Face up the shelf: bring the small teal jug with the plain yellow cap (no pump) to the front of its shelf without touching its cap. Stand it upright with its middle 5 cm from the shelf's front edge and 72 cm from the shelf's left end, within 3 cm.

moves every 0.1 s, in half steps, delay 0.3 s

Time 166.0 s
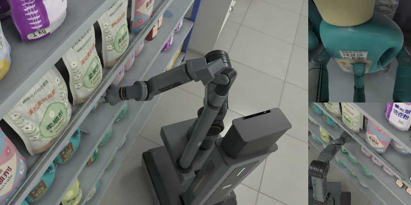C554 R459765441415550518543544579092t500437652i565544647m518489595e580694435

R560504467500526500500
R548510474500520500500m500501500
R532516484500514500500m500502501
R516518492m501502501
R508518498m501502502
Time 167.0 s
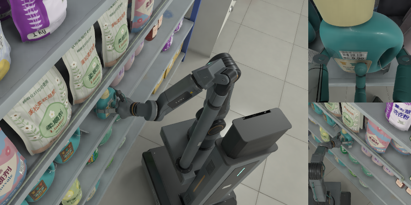C554 R474769433421550536559544568092t500437652i565544647m519491596e584693432

Rt500478493i517510491m498496498
Rt500475490i517510490m498496497
R500500500t500483493i517508489m500500499
Ri507500497m501502501
Rt500496499i501496501
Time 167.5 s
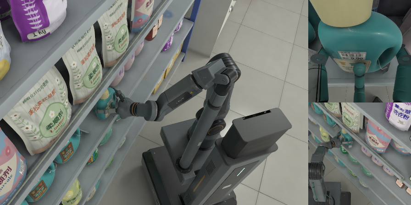C554 R474769433421550536559544568110t500422647i576550642m517488595e584693432

R502500502t500498499i497494504
Rt500498499i497496503
Rt500496499
Rt500497499
Rt500496498
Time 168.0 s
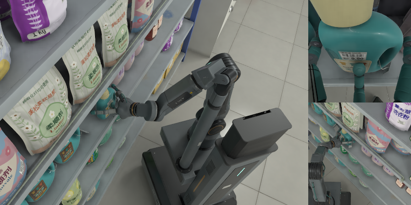C554 R474769433421550536559544568124t500409642i584550639m518489595e584693431

Rt500498499
hold
R504498500
R518494494
R538488486500498500500
R566480477500494500500i500499500
R588472475500488500500
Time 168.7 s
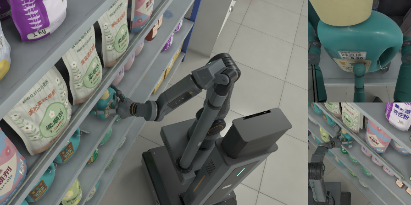C554 R474770432421550536559544568127t500403640i583549639m518489595e585693432

R602464483500480500500
R602460495500474500500t500499499
R588460507500474498500
R568466511500478498500
R540478510500486500500
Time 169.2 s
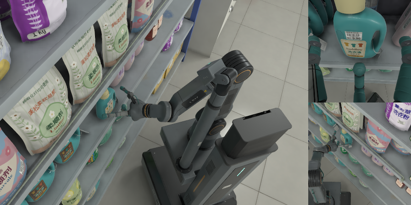C554 R490764428418550530553544573126t500403640i583548640m518489595e605692440

hold
R504498502500498500500
hold
hold
R500498502
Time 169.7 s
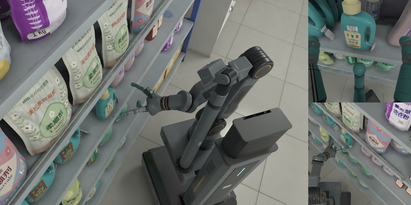C554 R501759429415550519543544579127t500402639i583548640m518489595e620694446

hold
hold
hold
hold
hold
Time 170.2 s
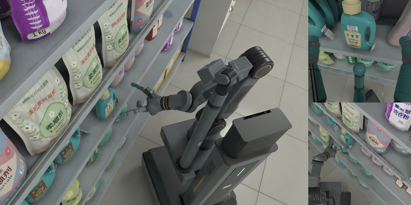C554 R501759429415550519543544579127t500402639i583548640m518489595e620694446

hold
hold
hold
hold
hold
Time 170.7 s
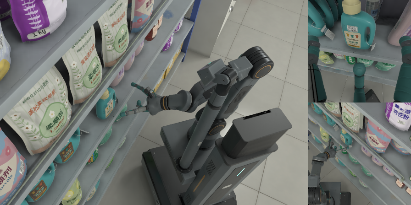C554 R501759429415550519543544579127t500402639i583548640m518489595e620694446

done
